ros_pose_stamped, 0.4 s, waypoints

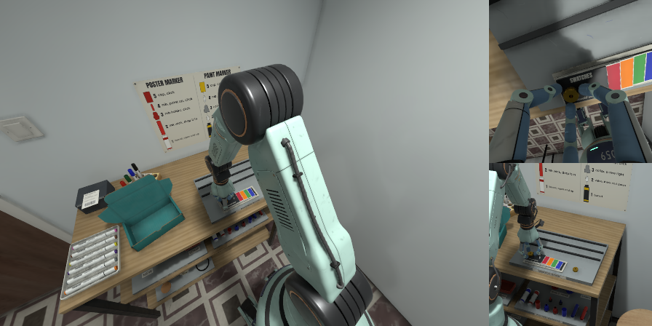R 412 -28 62, 0 0 -100, -84 -55 0, 31, tips 0 -24 146, 20 12 146, -21 12 146. Base. Camera 36 159 713, 55 -45 -70, -63 -78 0
pose: {position: {x: 0.4122, y: -0.0277, z: 0.0619}, orientation: {x: 0.880, y: -0.476, z: 0.002, w: 0.002}}
gripper: {position: 0.0315}
thumb: {thumb_x: 0.0000, thumb_y: -0.0240, thumb_z: 0.1464}
index: {index_x: 0.0202, index_y: 0.0118, index_z: 0.1462}
middle: {middle_x: -0.0205, middle_y: 0.0120, middle_z: 0.1462}
base: {forward: 0.0000, left: 0.0000, turn_left: 0.000}

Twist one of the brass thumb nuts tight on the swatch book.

pose: {position: {x: 0.4122, y: -0.0277, z: 0.0619}, orientation: {x: 1.000, y: -0.023, z: 0.003, w: 0.001}}
gripper: {position: 0.0313}
thumb: {thumb_x: 0.0000, thumb_y: -0.0232, thumb_z: 0.1464}
index: {index_x: 0.0201, index_y: 0.0117, index_z: 0.1458}
middle: {middle_x: -0.0207, middle_y: 0.0120, middle_z: 0.1461}
